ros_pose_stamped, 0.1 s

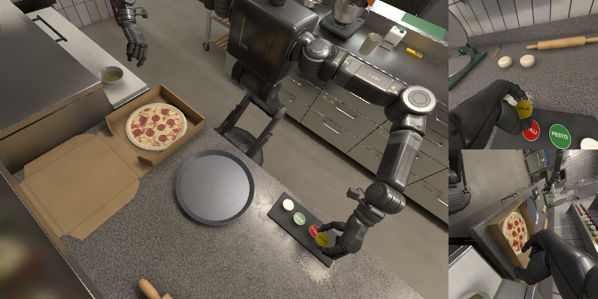R 420 -326 163, 52 8 -85, -15 99 0, 21, tips 15 22 124, 15 72 125, 6 43 75, -10 40 66, -21 39 60. L 388 639 79, 22 -34 -91, -83 -55 0, 35, tips 15 -22 124, 24 -72 125, 6 -73 126, -10 -42 58, -21 -40 53. Base. Camera 744 431 765, -44 -29 -85, -70 70 12
right_pose: {position: {x: 0.4204, y: -0.3256, z: 0.1630}, orientation: {x: -0.074, y: 0.960, z: 0.019, w: 0.271}}
right_gripper: {position: 0.0210}
right_thumb: {thumb_x: 0.0153, thumb_y: 0.0216, thumb_z: 0.1241}
right_index: {index_x: 0.0152, index_y: 0.0719, index_z: 0.1249}
right_middle: {middle_x: 0.0063, middle_y: 0.0434, middle_z: 0.0746}
right_ring: {ring_x: -0.0098, ring_y: 0.0402, ring_z: 0.0659}
right_little: {little_x: -0.0213, little_y: 0.0390, little_z: 0.0597}
left_pose: {position: {x: 0.3879, y: 0.6390, z: 0.0795}, orientation: {x: 0.862, y: -0.463, z: 0.182, w: 0.098}}
left_gripper: {position: 0.0351}
left_thumb: {thumb_x: 0.0145, thumb_y: -0.0221, thumb_z: 0.1242}
left_index: {index_x: 0.0238, index_y: -0.0717, index_z: 0.1253}
left_middle: {middle_x: 0.0060, middle_y: -0.0726, middle_z: 0.1255}
left_ring: {ring_x: -0.0103, ring_y: -0.0419, ring_z: 0.0582}
left_little: {little_x: -0.0213, little_y: -0.0405, little_z: 0.0529}
base: {forward: 0.0000, left: 0.0000, turn_left: 0.000}

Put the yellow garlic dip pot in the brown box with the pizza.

right_pose: {position: {x: 0.4205, y: -0.3258, z: 0.1627}, orientation: {x: -0.074, y: 0.960, z: 0.019, w: 0.271}}
right_thumb: {thumb_x: 0.0152, thumb_y: 0.0219, thumb_z: 0.1242}
right_index: {index_x: 0.0151, index_y: 0.0719, index_z: 0.1248}
right_middle: {middle_x: 0.0068, middle_y: 0.0435, middle_z: 0.0739}
right_ring: {ring_x: -0.0104, ring_y: 0.0402, ring_z: 0.0660}
right_little: {little_x: -0.0209, little_y: 0.0390, little_z: 0.0602}
left_pose: {position: {x: 0.4120, y: 0.5817, z: 0.0838}, orientation: {x: 0.862, y: -0.463, z: 0.183, w: 0.098}}
left_gripper: {position: 0.0198}
left_thumb: {thumb_x: 0.0145, thumb_y: -0.0272, thumb_z: 0.1233}
left_index: {index_x: 0.0236, index_y: -0.0696, index_z: 0.1250}
left_middle: {middle_x: 0.0059, middle_y: -0.0698, middle_z: 0.1248}
left_ring: {ring_x: -0.0106, ring_y: -0.0423, ring_z: 0.0580}
left_little: {little_x: -0.0207, little_y: -0.0404, little_z: 0.0528}
